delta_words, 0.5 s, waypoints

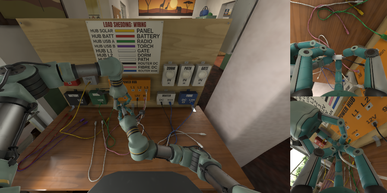R -127 384 409, -44 -9 90, 12 98 16, 1, tips 0 -8 146, 7 5 146, -7 5 147. L -143 388 434, -1 100 3, -76 -3 65, 25, tips 0 21 132, 18 -10 132, -18 -10 132. Base. Head 0 36. Camera 608, 0 59 81, 100 0 0

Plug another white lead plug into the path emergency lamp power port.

R right 0 open 8t500516491i480488485m520488486 L left 28 up 44 away 10 cw 2 open 1t500500500i500500500m500500500 B500500500
